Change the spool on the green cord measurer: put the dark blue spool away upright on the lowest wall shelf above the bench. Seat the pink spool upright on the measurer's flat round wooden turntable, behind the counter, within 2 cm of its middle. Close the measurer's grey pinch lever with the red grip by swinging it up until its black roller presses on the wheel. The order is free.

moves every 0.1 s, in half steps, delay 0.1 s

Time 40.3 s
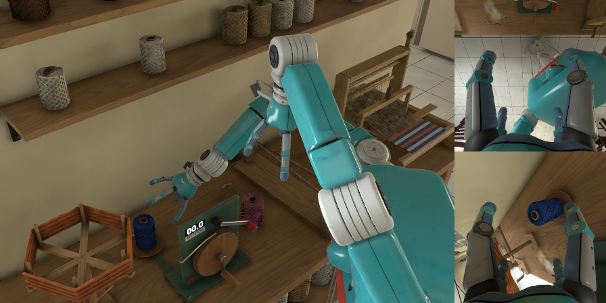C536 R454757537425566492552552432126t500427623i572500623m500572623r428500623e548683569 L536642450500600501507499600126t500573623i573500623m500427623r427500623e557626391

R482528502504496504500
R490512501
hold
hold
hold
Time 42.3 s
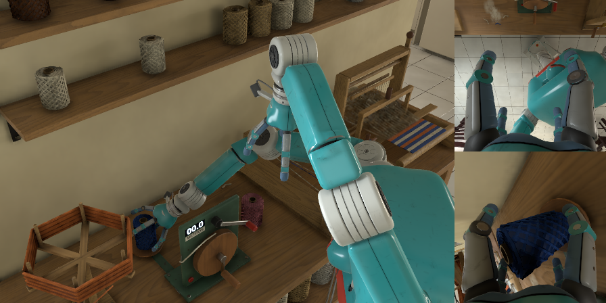C536 R437786536423564492552555434126t500430623i570500623m500570623r430500623e536710555 L536642450500600501507499600126t500573623i573500623m500427623r427500623e557626391

hold
hold
hold
R502494500
hold
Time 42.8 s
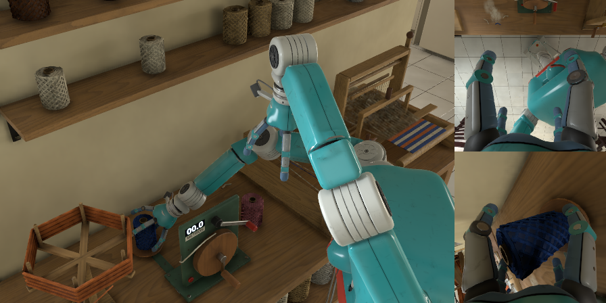C536 R437786536423564492552555434126t500430623i570500623m500570623r430500623e536710555 L536642450500600501507499600126t500573623i573500623m500427623r427500623e557626391

hold
hold
Rt500506500i495500500m500495500r505500500
hold
hold
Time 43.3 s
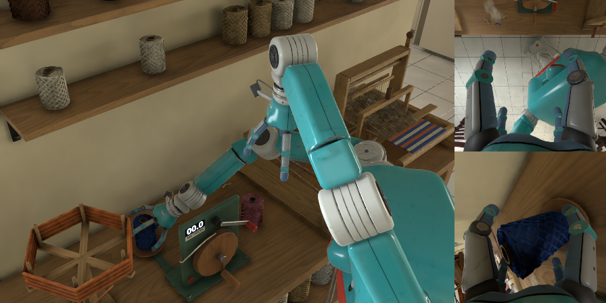C536 R437786536423564492552555434118t500435623i566500623m500566623r434500623e536710555 L536642450500600501507499600126t500573623i573500623m500427623r427500623e557626391

Rt500503500i496500500m500496500r504500500
Ri496500500m500496500r504500500
Rt500502500i496500500m500496500r504500500
Rt500502500i496500500m500496500r504500500
Rt500503500i496500500m500496500r504500500
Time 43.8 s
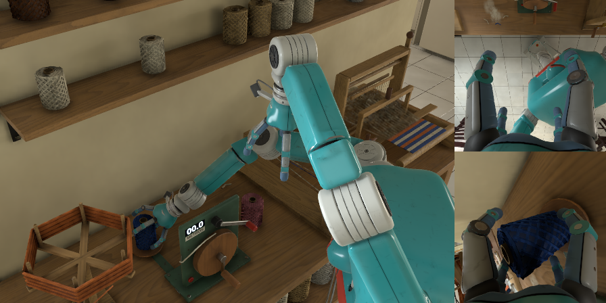C536 R437786536423564492552555434109t500438623i560500623m500560623r439500623e536710555 L536642450500600501507499600126t500573623i573500623m500427623r427500623e557626391

Rt500503500i496500500m500496500r504500500
Rt500503500i496500500m500496500r504500500
Rt500503500i496500500m500496500r504500500
Rt500503500i496500500m500496500r504500500
Rt500503500i495500500m500495500r505500500
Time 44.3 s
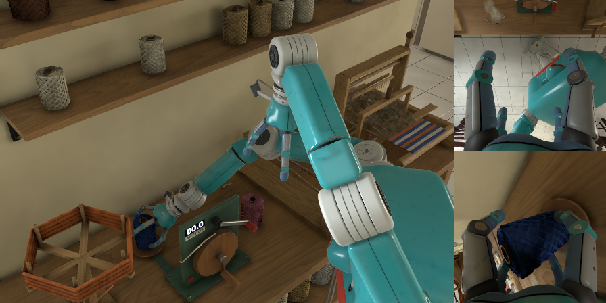C536 R437786536423564492552555434100t500443623i555500623m500555623r445500623e536710555 L536642450500600501507499600126t500573623i573500623m500427623r427500623e557626391

Rt500503500i495500500m500495500r505500500
Rt500503500i495500500m500495500r505500500
R502496500t500504500i495500500m500495500r505500500
Rt500504500i495500500m500495500r505500500
Rt500504500i501500500m500501500r505500500
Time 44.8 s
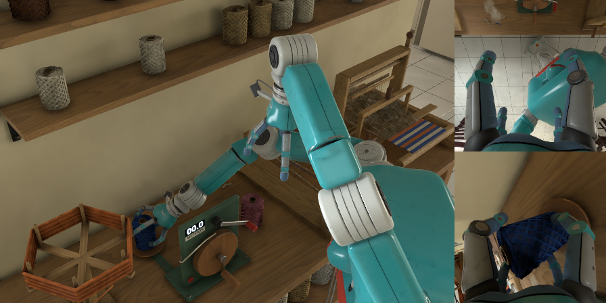C536 R437786536423564492552555434088t500448623i551500623m500550623r452500623e536710555 L536642450500600501507499600126t500573623i573500623m500427623r427500623e557626391

Rt500499500i501500500m500501500r505500500
Rr505500500
Rr505500500
Rt500504500i497500500m500497500r503500500
Rt500510500i488500500m500488500r510500499
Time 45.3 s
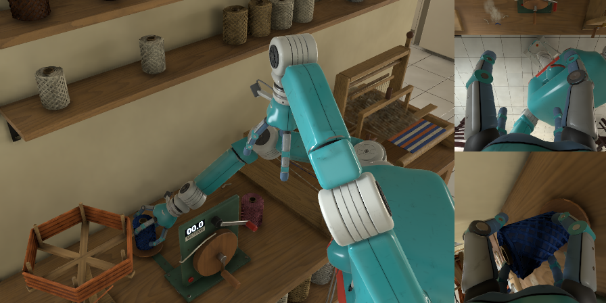C536 R437785536423564492552555434090t500447623i552500623m500551623r456500623e536710555 L536642450500600501507499600126t500573623i573500623m500427623r427500623e557626391

Rt500516499i479500498m500480498r518500497
R502486500t500516498i476500497m500478497r522500495
R502468500r523500495
R504444502500502500500t500512499m500479497
R512426505500504500500r522500496
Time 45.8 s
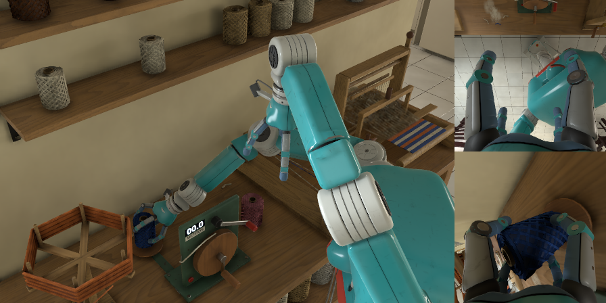C536 R437781536423564493552555434081t500453623i549500623m500548623r457500623e536708556 L536642450500600501507499600126t500573623i573500623m500427623r427500623e557626391

R517408508500506500500e514422523 Le500500498
R525396510500508498500e516410522
R529392511500512498500e526410523
R535392513500514498500e534416523
R539394516498514498500e536420520
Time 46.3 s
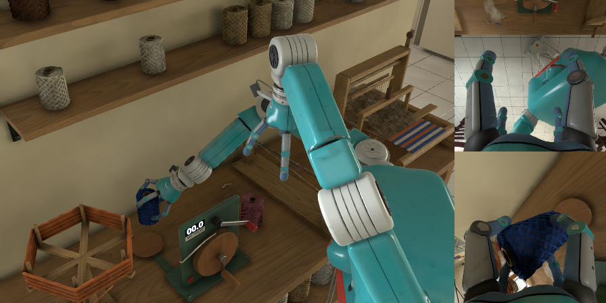C536 R444753539424565500546554429081t500453623i549500623m500548623r457500623e543682564 L536642450500600501507499600126t500573623i573500623m500427623r427500623e557626391

R540394518498514500500e544424520
R544396520500516500500i478501497r522501495e548432521
R548398521500518498500i478501497r522501495e550440519
R550400521500520498500i478502497r522501495e553446517
R552402523500520498500i478502497r521502496e555454517
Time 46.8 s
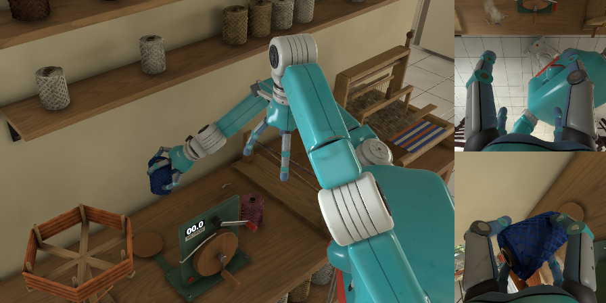C536 R455728544425565510536553423081t500453623i549500623m500548623r457500623e554667568 L536642450500600501507499600126t500573623i573500623m500427623r427500623e557626391

R552402525500520498500i478502497r521502496e555460517
R554404525500522498500i478502497r521502496e555464515
R556406526500522500500i478502497m499479497r522502496e553470513
R558406526500522500500i478502497m499479497r522502496e553476513
R556404526500522500500i478502497m499479497r521502496e549478511
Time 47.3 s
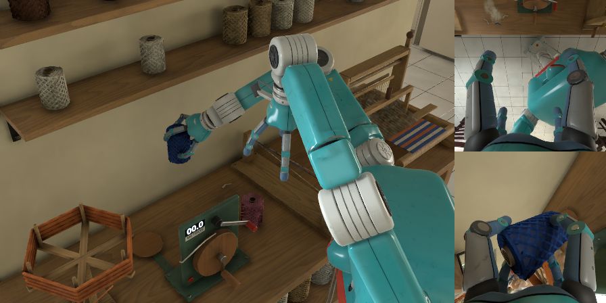C536 R472701552430566526518552417081t500453623i549500623m500548623r457500623e572655574 L536642450500600501507499600126t500573623i573500623m500427623r427500623e557626391

R554402527500522500500i478503497m499479496r522502495e543480508
R552402527500520500500i478503497m499479496r522503495e540482506
R548400527500520500500i478503497m499479496r522503495e534482501
R544398524500518500500i478503497m499479497r521503496e527482495
R540396524500518500500i478503497m499479497r521503496e519480492
